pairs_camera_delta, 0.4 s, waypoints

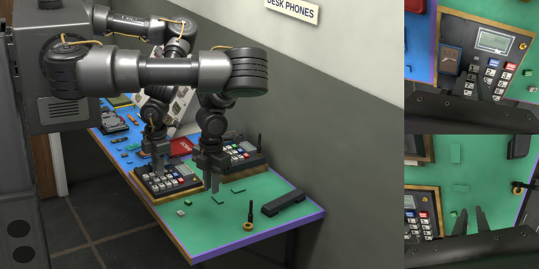R 27 150 1477, 1 89 46, 71 32 -63, 20. L -137 113 1617, 1 89 46, 48 40 -78, 24. Base. Camera 881, 0 -89 -45

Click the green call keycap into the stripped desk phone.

R: position x=-8 y=+0 z=+4 rotation rx=+0.0 ry=+0.2 rz=+0.2 grip=+8 | L: position x=-10 y=-54 z=+18 rotation rx=-0.1 ry=+0.3 rz=+0.2 | base forward=+0 left=+0 turn_left=+0.0
